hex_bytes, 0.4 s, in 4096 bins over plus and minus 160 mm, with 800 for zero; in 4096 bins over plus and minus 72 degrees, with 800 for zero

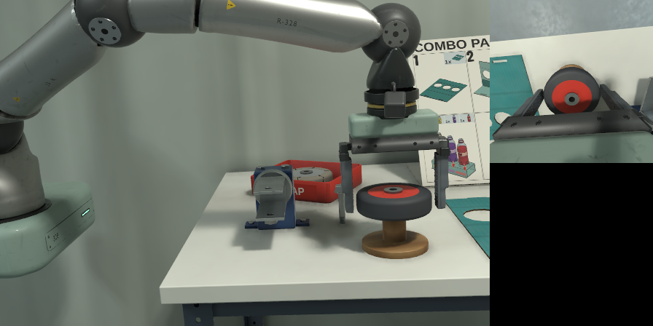R 185 236 757, 0 100 0, -99 0 11, 110. Camera 304, -2 22 98, 100 8 0

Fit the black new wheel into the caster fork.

8047FF7FE800800800310
